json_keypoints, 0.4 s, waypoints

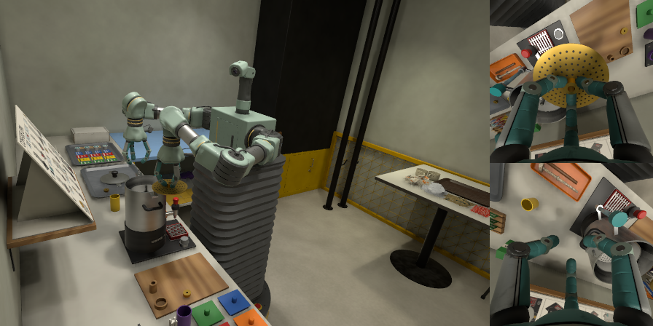R 461 -151 1081, 0 1 -100, 9 100 1, 44, tips 0 -30 146, 26 15 146, -26 15 146. L 437 124 1085, -1 0 -100, -1 100 0, 17, tips 0 16 145, 14 -8 146, -15 -9 146. Base. Camera 909 1035 1573, -63 -69 -35, -77 63 12
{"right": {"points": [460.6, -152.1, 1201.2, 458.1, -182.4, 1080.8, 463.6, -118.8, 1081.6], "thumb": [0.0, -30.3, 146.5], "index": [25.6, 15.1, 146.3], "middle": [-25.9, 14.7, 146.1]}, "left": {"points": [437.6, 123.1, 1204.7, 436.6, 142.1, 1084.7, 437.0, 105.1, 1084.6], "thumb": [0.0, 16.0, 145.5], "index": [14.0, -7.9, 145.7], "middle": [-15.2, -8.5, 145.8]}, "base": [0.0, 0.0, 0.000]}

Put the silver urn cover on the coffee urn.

{"right": {"points": [440.4, -296.1, 1200.7, 436.3, -327.8, 1080.6, 444.5, -263.7, 1080.8], "thumb": [0.0, -30.4, 146.4], "index": [25.8, 15.4, 146.3], "middle": [-26.5, 15.6, 145.9]}, "left": {"points": [475.9, 11.5, 1197.5, 476.3, 23.4, 1077.5, 476.7, 0.9, 1077.4], "thumb": [0.0, 4.2, 139.5], "index": [-1.6, 0.1, 136.8], "middle": [0.9, 2.3, 135.9]}, "base": [-0.1, 0.0, 0.000]}
